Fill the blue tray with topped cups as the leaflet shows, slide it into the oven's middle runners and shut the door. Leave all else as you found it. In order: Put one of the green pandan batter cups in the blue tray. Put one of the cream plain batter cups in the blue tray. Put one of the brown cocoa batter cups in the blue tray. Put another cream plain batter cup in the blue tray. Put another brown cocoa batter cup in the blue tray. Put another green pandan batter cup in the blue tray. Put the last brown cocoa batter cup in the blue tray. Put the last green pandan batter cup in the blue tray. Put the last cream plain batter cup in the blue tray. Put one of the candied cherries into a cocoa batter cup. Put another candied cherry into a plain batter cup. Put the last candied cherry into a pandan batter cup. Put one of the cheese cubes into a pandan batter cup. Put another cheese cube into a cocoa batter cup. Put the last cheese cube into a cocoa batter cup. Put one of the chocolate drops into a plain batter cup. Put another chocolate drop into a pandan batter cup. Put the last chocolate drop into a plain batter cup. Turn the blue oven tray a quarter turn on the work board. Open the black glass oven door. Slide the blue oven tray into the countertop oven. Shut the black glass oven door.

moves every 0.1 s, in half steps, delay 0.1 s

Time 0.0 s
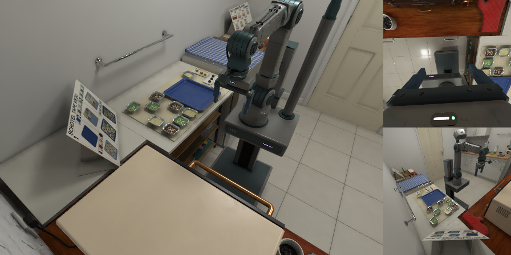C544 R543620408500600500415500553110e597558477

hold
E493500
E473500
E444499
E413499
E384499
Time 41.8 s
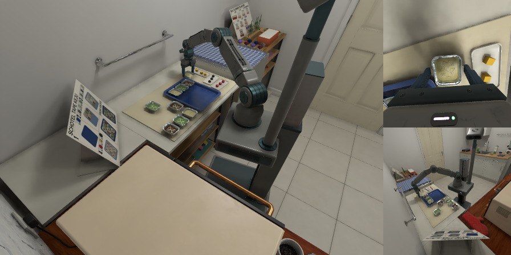C544 R503708619500600500572500569083e547611553

R500500500
R500500500500500500497
hold
hold
R500476500
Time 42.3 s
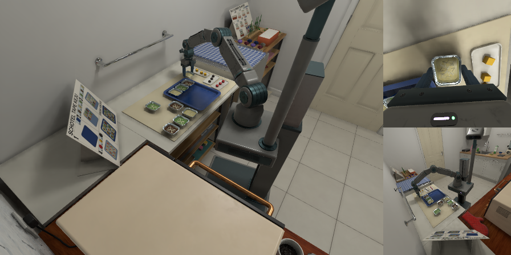C544 R503707619500600500572500569069e547611553

R500450494
R504434469500498500500
R507438436500494500500
R511460405500492500500
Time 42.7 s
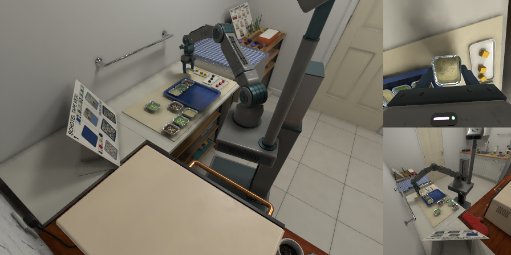C544 R503696612500600500571500570069e550600547

R515488385500490500500
R514504376500488500500
R514506376500488500500
R516504376498490501500
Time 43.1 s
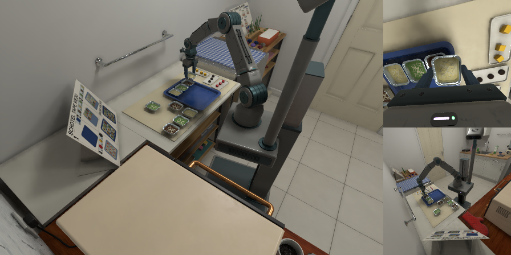C544 R507695583500600501564499577069e553584534

R515504378498490501500
R513504390497490499500e515462450
R510502406499490498500e513470459
R507502430e508478468
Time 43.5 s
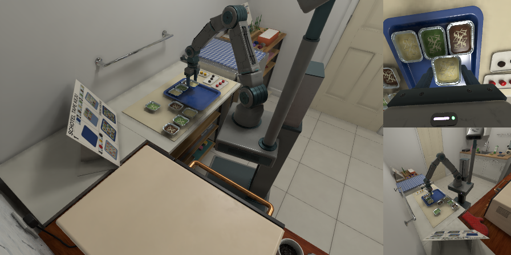C544 R510696563500600501559499581069e556575522

R504502452498496501500e503486478
R505502477
R502500493
hold
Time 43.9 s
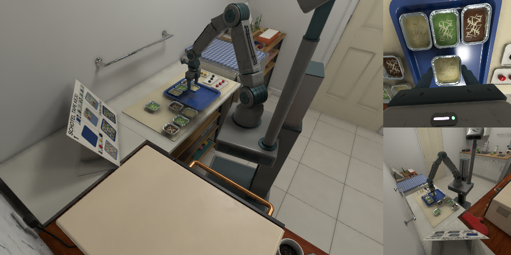C544 R510696556500600500558500582069e557573519

hold
R501520502
R499538504499500498500
R499542503
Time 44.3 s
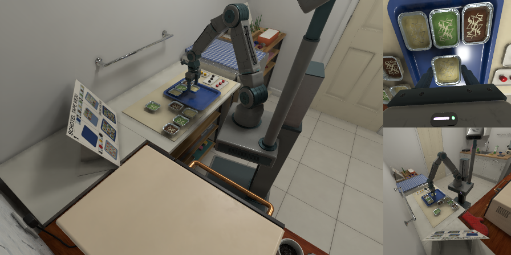C544 R510700557500600500558500582069e555575522

R498534501
R500524500
R497516503
R497508503
